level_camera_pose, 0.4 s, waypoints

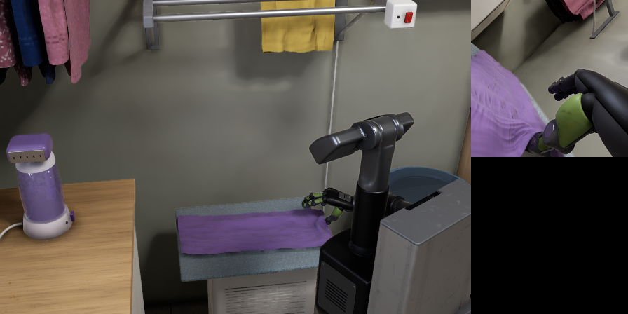R 250 1086 1532, -68 72 16, -70 -70 16, 75, tips 16 4 113, 25 95 111, 7 95 114, -13 46 64, -26 44 58. Camera 1149, 0 50 87, 100 1 0
R562771633432572516430430516075t500500500i500500500m500500500r500500500l500500500

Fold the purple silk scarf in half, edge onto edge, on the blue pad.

R562771632434574512427433512075m500501500r501500500l501500499
